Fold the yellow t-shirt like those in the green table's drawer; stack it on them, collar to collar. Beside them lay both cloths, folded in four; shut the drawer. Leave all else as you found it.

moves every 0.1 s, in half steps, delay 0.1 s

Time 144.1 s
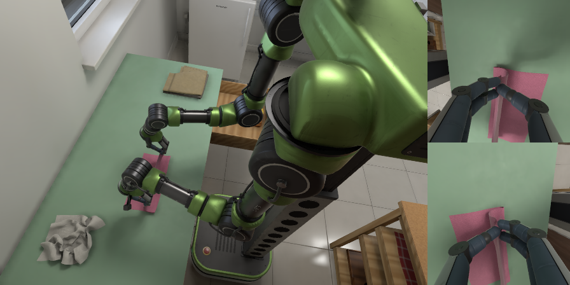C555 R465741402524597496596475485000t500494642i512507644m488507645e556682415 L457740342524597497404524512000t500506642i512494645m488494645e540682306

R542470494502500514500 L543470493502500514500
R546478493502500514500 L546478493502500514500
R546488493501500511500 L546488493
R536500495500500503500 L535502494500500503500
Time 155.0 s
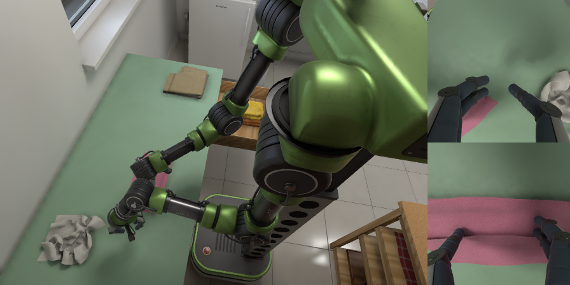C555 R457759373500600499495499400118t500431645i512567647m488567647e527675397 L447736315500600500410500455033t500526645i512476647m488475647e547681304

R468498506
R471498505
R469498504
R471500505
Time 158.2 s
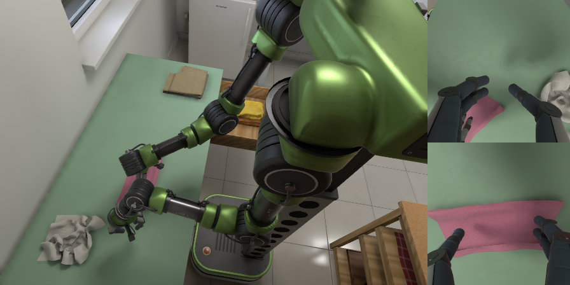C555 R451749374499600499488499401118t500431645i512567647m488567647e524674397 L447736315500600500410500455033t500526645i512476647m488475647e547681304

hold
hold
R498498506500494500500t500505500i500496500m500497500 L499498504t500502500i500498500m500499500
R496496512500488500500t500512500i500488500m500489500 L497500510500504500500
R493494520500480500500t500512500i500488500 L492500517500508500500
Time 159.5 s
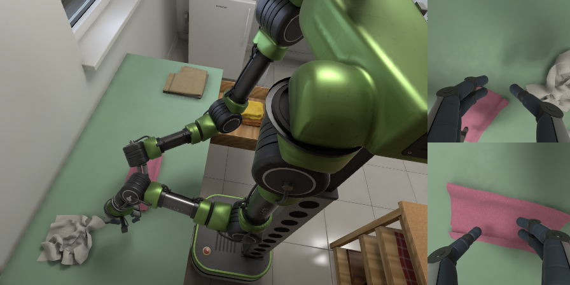C555 R447747382501600499526499403054t500465646i512535647m488537647e529676402 L441737323500600500405500469037t500527645i512474647m488474647e541682306

R488494529500466503500t500505500i500495500m500489500 L486506527500514500500
R488494526500464503500t500505500i500495500m500494500 L486506527502514501500
R488494526500464500500t500502500i500499500m500499500 L485506529502514501500
R486494527500464500500t500506499i500495499m500497499 L484506528500514500500
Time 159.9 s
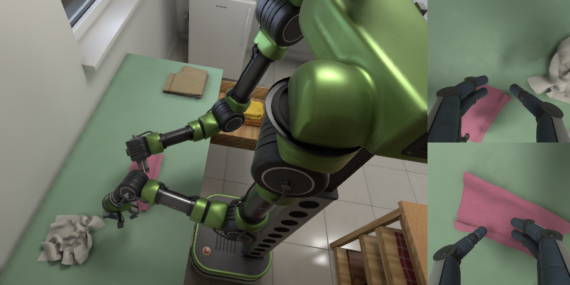C555 R445746387500600499544500410039t500472646i512528647m488528647e532677404 L439739328500600500403500477037t500527645i512474647m488474647e539682306

R486496527500466500500t500501500i500499500m500498500 L484506528500514500500
R488498526500466500500i500499500 L485506526500514500500
R488498526500466500500m500499500 L486506527500514500500
R487500523500464500500 L486508527500514500500
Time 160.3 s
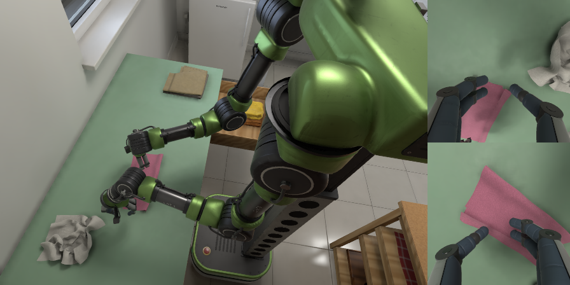C555 R443746391501600499560499420036t500474646i512526647m488527647e533678406 L436740332500600500401500484037t500527645i512474647m488474647e535681308

R487502523500464500500 L486510527500512500500
R487504523500466500500 L484512528500512500500
R487506523498466499500 L484512528501512498500
R486506522498466499500 L484514528501512498500
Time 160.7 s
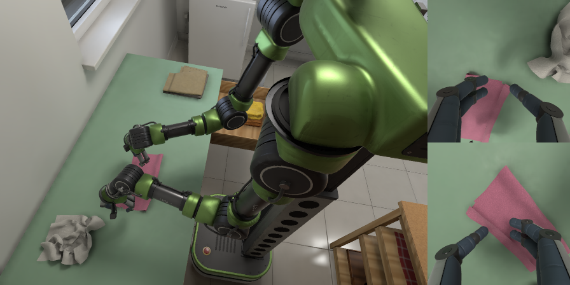C555 R440747395502600500574499433036t500473646i512526647m488526647e535679408 L433742336501600500400501491037t500527645i512474647m488474647e532681309

R486506522498464499500 L485516526501512498500
R486508522498464499500 L486518527500512497500
R486508522498464499500 L486518527500512497500
R487508520498466499500 L486518527500514497500
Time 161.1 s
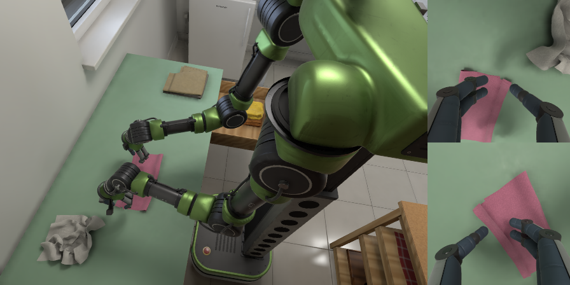C555 R438748398503600499586497449036t500473646i512526647m488526647e535679409 L431745341502600500400502498037t500527645i512474647m488474647e528680311

R487508520498466499500 L485518526501514498500
R487508520498466499500 L485520526501512498500
R487510520498466499500 L485520526501512498500
R488508519498468499500 L486518525500510497500
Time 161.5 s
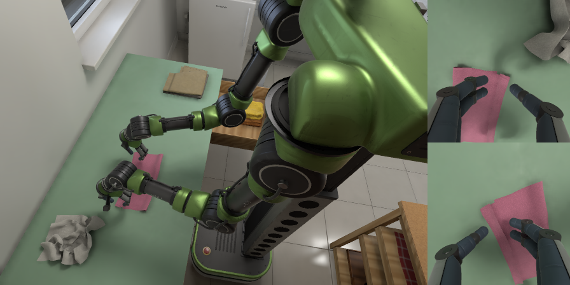C555 R435750401504600499594496467036t500473646i512526647m488526647e534679411 L428748345503600500400503505037t500527645i512474647m488474647e523679313

R489508517498470499500 L489516521500510497500
R492506514500476500500 L491512518501508498500
R494504511500482500500 L495510514501506498500
R498502506 L497506508500504500500
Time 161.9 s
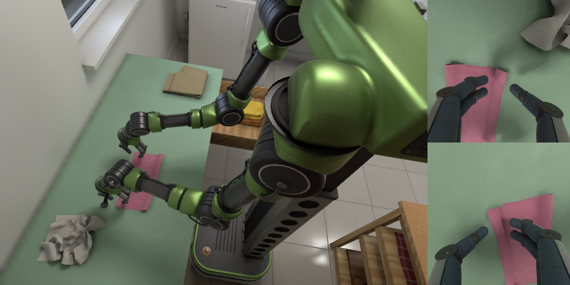C555 R434751404505600499598495481036t500473646i512526647m488526647e533678412 L426751348505600500401505510037t500527645i512474647m488474647e520679314

hold
L502500501
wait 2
R502504504
R503512510500498500500
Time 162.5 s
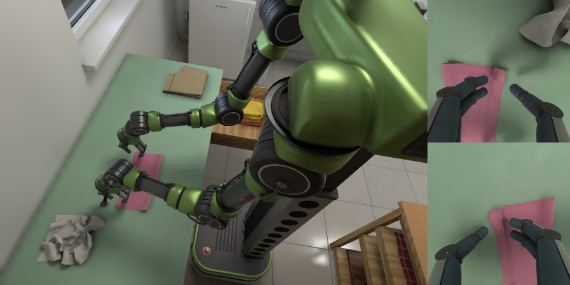C555 R433751404505600499598495483036t500473646i512526647m488526647e532678412 L426751349505600499401505511037t500527645i512474647m488474647e519678315

R503522515498496499500
R504530518498494499500
R502532514
R501532511
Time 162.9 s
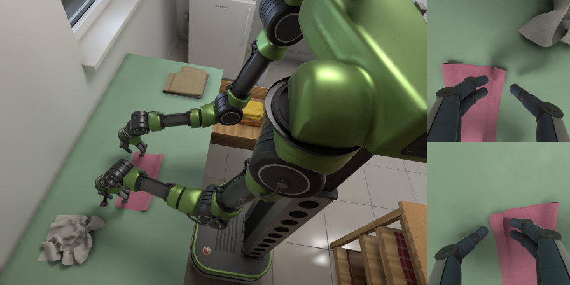C555 R434755406506600499599494485036t500473646i512526647m488526647e532678412 L426751349505600499401505511037t500527645i512474647m488474647e519678315

R501526506
R503520502
R503512500
R503506500
